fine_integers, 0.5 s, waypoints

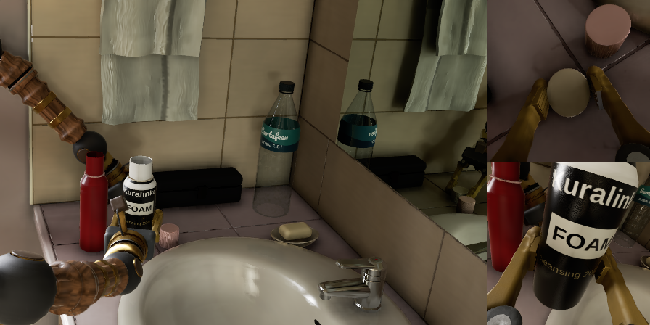R 509 300 134, 21 98 -1, 98 -21 0, 57. L 545 486 25, 61 -10 -78, -16 -99 0, 43. Camera 403 -939 790, 22 90 -39, 98 -19 10
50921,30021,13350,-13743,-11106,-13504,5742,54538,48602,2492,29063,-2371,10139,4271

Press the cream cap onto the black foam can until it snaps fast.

50922,30014,13391,-13726,-11080,-13513,4772,55471,48040,6123,29633,-2184,9638,4242
